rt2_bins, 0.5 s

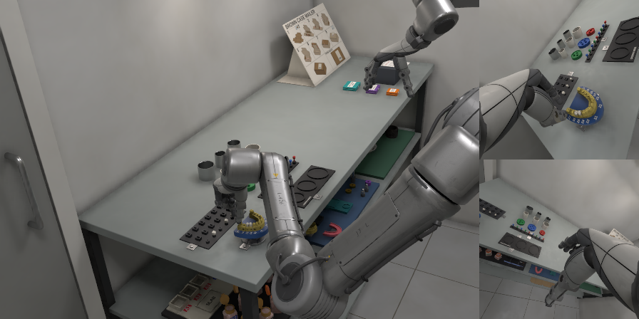R 515 -249 308, 0 0 -100, 100 0 0, 104, tips 9 -10 133, 25 112 135, 7 113 135, -11 113 131. L 666 208 87, 0 -1 -100, -93 38 0, 6, tips 16 -34 134, 17 -66 135, 7 -47 80, -11 -43 71. Base. Camera -137 938 843, 64 -60 -48, -72 -69 -8

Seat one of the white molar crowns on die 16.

0 128 128 128 128 128 128 0 128 128 128 128 128 128 128 128 128 128 128 128 149 138 123 129 128 198 239 128 128 128 128 128 128 128 128 128 128 128 128 128 128 128
